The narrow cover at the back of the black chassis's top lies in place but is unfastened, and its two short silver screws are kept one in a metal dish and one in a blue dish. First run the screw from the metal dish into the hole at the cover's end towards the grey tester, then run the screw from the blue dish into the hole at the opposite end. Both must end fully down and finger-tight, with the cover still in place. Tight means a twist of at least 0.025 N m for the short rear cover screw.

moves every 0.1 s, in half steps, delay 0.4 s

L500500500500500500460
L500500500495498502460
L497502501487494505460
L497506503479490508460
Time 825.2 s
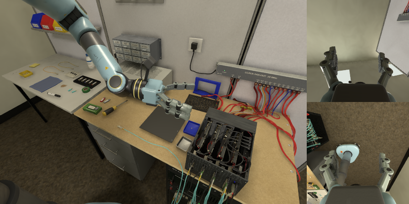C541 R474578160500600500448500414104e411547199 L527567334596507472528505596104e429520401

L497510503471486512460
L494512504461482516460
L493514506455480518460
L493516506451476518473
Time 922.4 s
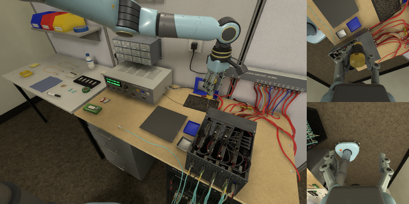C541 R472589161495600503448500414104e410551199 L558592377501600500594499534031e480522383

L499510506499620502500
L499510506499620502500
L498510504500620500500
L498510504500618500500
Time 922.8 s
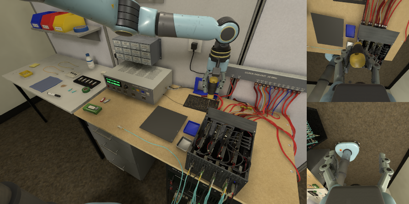C541 R472589161495600503448500414104e410551199 L558592377500600501586500449031e480522384

L504510502501618503500
L504510502501620503500
L501510498502620501500
L500510500500620500500
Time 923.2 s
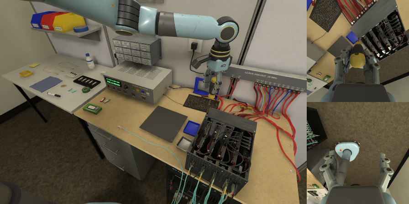C541 R472589161495600503448500414104e410551199 L558592379501600500515500401031e480521384

L502510501499620502500
L503510499501620503500
L503510497501620503500
L502510496501620503500
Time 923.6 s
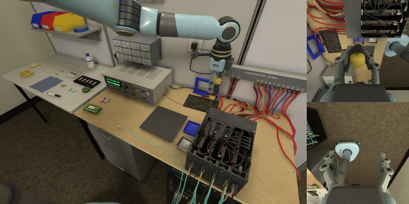C541 R473589161495600503448500414104e410551199 L559592379501600501434501425031e480522383

L499510497500620500500
L497510497500620500500
L498510495502618501500
L497510497502618501500
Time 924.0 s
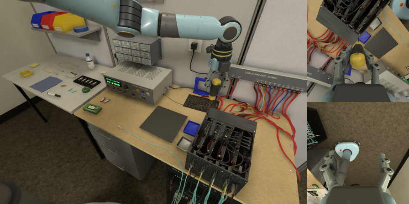C541 R472589161495600503448499414104e410551199 L560592378500600500400500503031e482523381

L499510497501612503500
L499510497501572503500
L497508497502528501500
L496500500
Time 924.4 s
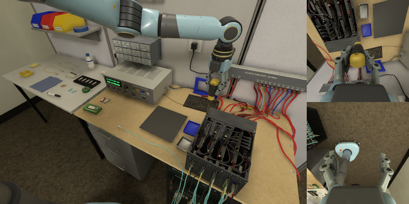C541 R472589161495600503448500414104e410551199 L560592377501600500438500578031e482523381

L496492505498492499500
L499484506497452501500
L503480503499408502500
L501486503500386500500
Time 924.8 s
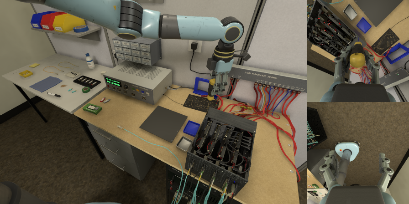C541 R473589161495600503448499414104e410551199 L560592377500600501487499599031e482523380

L498494504500382500500
L496498505500382500500
L496498505500382500500
L493498506498382499500
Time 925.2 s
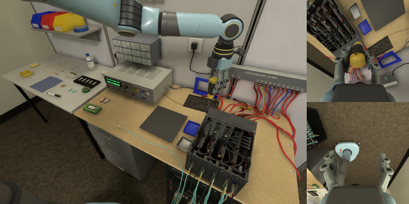C541 R473589162495600502448499414104e410551199 L560590378500600500454500589031e482522382

L494498504498382499500
L497500501499382502500
L496500500499382502500
L494498498500382500500
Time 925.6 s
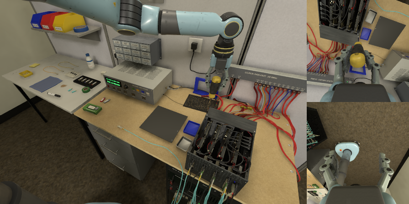C541 R473589162495600502448499414104e410551199 L560589378500600500402500521031e481521383

L491498501498382499500
L492498499498382499500
L493498497498382499500
L498498495499382502500
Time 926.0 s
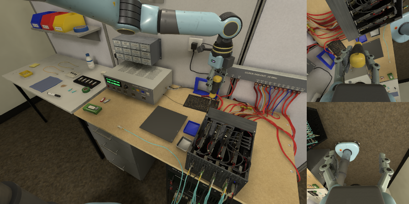C541 R473589162495600503448499414104e410551199 L559589379499600500421500439031e481520384

L501500494499382502500
L499500493500382500500
L500498496500382500500
L499498497498382499500
